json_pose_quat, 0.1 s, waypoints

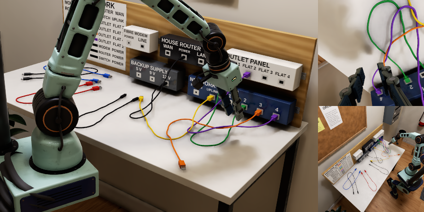R 573 -88 916, 45 3 -89, -6 100 0, 32. Base. Camera -345 -1007 1492, 52 75 -41, 83 -55 4
{"arm": {"position": [0.573, -0.088, 0.916], "rotation": [0.230, -0.029, 0.973, 0.009], "gripper": 0.032}, "base": [0.000, 0.000, 0.000]}

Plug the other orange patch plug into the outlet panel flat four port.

{"arm": {"position": [0.538, -0.094, 0.919], "rotation": [0.224, 0.119, 0.967, -0.024]}}
